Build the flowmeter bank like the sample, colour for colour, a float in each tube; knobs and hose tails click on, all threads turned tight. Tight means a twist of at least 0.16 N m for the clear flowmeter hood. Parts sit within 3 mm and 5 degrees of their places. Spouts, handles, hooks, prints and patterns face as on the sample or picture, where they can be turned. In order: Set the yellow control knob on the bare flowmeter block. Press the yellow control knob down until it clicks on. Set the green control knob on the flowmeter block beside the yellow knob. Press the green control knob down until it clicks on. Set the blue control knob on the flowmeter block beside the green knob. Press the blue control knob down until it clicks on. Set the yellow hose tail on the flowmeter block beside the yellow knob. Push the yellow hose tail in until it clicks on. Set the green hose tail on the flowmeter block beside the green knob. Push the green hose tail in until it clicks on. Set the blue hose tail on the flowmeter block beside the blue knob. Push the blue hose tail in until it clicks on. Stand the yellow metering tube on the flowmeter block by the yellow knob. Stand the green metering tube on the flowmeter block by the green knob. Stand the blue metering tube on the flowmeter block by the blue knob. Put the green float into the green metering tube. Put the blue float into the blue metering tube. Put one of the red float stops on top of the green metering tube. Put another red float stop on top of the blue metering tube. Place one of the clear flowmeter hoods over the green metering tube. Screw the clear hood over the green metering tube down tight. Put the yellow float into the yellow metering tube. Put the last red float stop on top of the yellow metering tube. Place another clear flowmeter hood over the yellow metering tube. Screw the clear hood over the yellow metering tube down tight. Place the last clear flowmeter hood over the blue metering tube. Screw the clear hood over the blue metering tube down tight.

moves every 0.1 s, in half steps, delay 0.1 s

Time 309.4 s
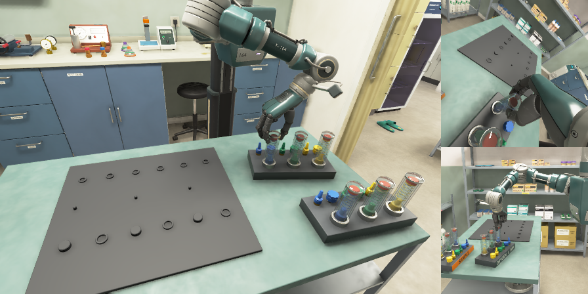C534 R544588396500600500404500473028t515525624i524568626m506567625r490543556l478542551e493511411

R503498503500496500500t499500500i500500499m500501500r500499500
R503498503500494500500t500499500i500501500m500501500
R501498502500492500500t500498500i500501500m500501500
R501498502500478500500t500498500i500501500m500502500
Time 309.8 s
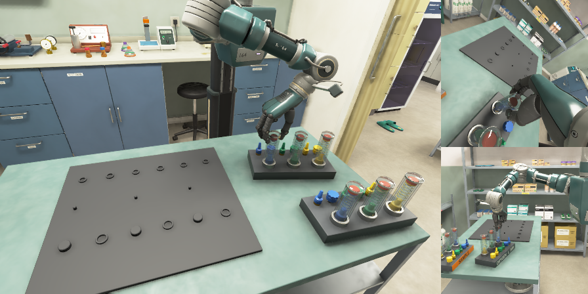C534 R544588396500600501404500471032t515523624i524571626m505570625r490542556l478542551e493511411

R501500502500454500500t500496500i500503500m500503500e484484503
R501500504500426500500t500496500i500505500m501506500r500498503l501498503
R501498504499404498500m501504500r500499506l500499503
R499498504497392499500i499502500r500499505l500498505e429482507
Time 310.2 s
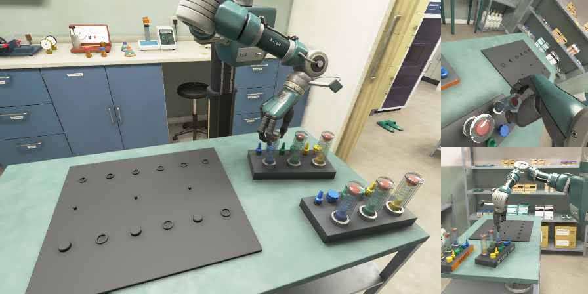C534 R544588396500600501423500436041t515519624i524575626m506574625r490541558l478541553e490508412

R499496503497390499500l500499503
R501498504498390501500r500500502e408492514
R501500504500390500500r500500502l501500502e392518518
R501498504500388500500r500500502
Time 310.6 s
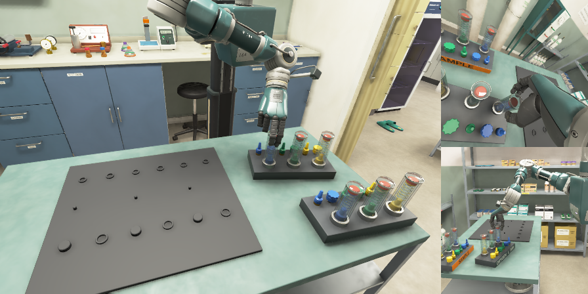C534 R544588396500600500492500400042t515518624i523576626m506575625r490540563l478540556e473506414

R498500501500388500500r500500502
R500498500497398499500r500500502l500500502
R501498502499408498500
R501500502500416500500
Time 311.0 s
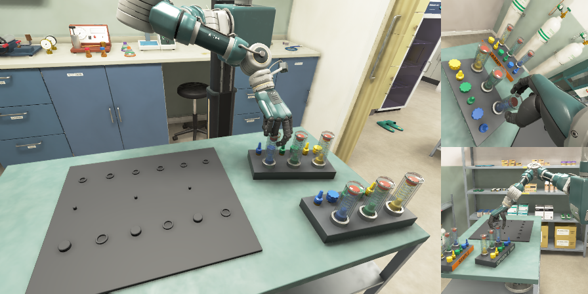C534 R544588397499600500563500422042t515518624i523576626m506575625r490540565l478539559e452511420

R503500501500428500500e479492513
R502498499499436498500
R502498499499440498500e488520502
R500498500500440500500e484552497
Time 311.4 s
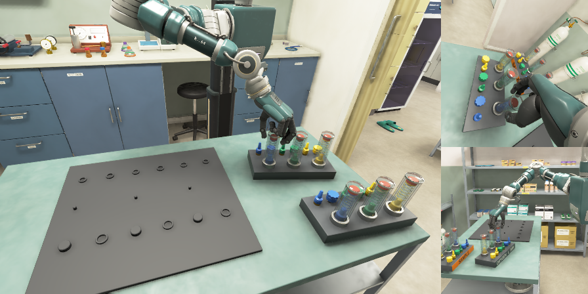C534 R544588396500600500593500463042t515518624i523576626m506575625r490540566l478539560e447510423

R498500501500434500500e492572490
R499500503500428500500e502572487
R499500504500422500500e516566484
R501500504498408501500
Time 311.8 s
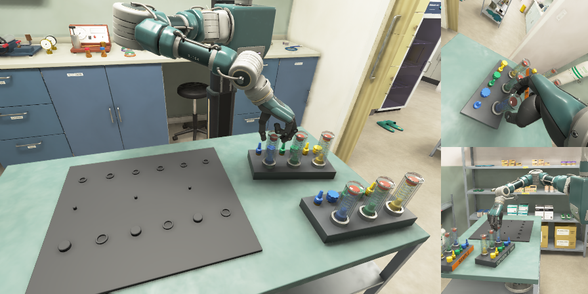C534 R544588396500600500599500510042t515518624i523576626m506575625r490540566l478540560e446522421

R501498504498394501500
R503498503500388500500
R501500504500388500500
R501500504500388500500e599504468
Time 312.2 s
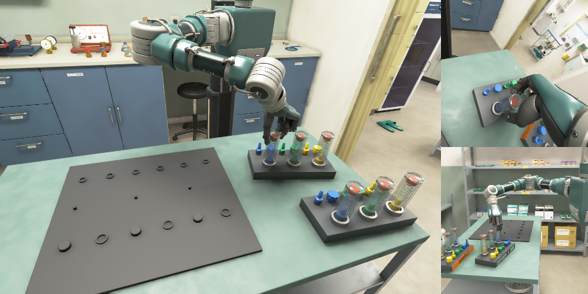C534 R544588396500600500566500575042t515518624i523576626m506575625r490540566l478540560e457530415

R501500504498388501500e602492476
R501500504499388503500e602486482
R501502502499388503500
R500498500496388501500e581478496
